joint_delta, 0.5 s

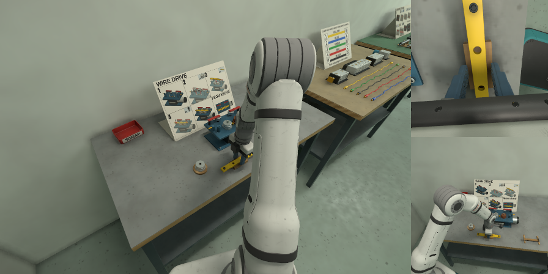R joints 18 33 115 0 32 -129, 515 -151 29, 1 0 -100, -94 -35 -1, 34. Torso joints 480. Base. Camera 4 130 696, 71 -18 -69, -24 -97 0

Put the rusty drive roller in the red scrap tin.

R500476495500529500519
